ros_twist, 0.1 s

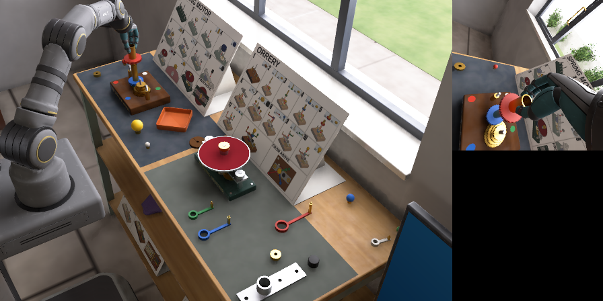R 490 436 182, 0 0 -100, 75 66 0, 19, tips 13 23 104, 20 54 105, 6 55 106. Base. Camera -3 -1008 1043, 38 64 -66, 86 -51 0

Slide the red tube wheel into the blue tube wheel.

twist: {linear: {x: -0.014, y: -0.003, z: -0.050}, angular: {x: 0.00, y: 0.00, z: 0.00}}
gripper: {position: 0.004}
thumb: {thumb_x: 0.000, thumb_y: 0.000, thumb_z: 0.000}
index: {index_x: 0.000, index_y: 0.000, index_z: 0.000}
middle: {middle_x: 0.000, middle_y: 0.000, middle_z: 0.000}
cmd_vel: {linear: {x: 0.000, y: 0.000}, angular: {z: 0.00}}
